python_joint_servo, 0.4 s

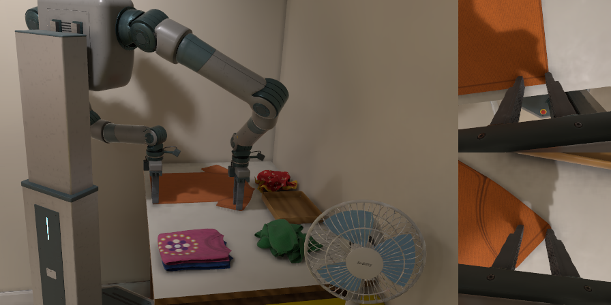R joints 24 67 -75 104 -131 53 -83, 349 -453 797, 0 0 -100, -76 -65 0, 40. L joints 17 -3 -87 94 17 -97 40, 212 -152 797, 0 0 -100, -76 -65 0, 38. Torso joints 938. Base. Camera -1088 -1136 1539, 84 43 -32, 47 -88 5
right.servo_j([0.415, 1.171, -1.309, 1.816, -2.279, 0.926, -1.445])
right.gripper.move(0.040)
left.servo_j([0.294, -0.044, -1.519, 1.643, 0.290, -1.696, 0.691])
left.gripper.move(0.038)
torso.move(0.938)
base.move(0.000, 0.000, 0.000)

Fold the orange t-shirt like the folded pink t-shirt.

right.servo_j([0.411, 1.161, -1.311, 1.798, -2.281, 0.917, -1.449])
left.servo_j([0.291, -0.044, -1.521, 1.628, 0.288, -1.680, 0.688])
